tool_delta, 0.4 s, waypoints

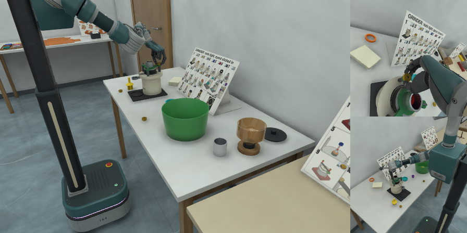R -116 396 1432, 0 100 -2, 97 0 -24, 18, tips 13 30 124, 24 63 125, 6 64 124, -10 43 56, -22 42 51. Base. Camera 1333, -2 48 88, 100 4 0

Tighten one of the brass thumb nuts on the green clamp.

R500501499500499484506t499497501i500504500m501504500r500500500l500500500
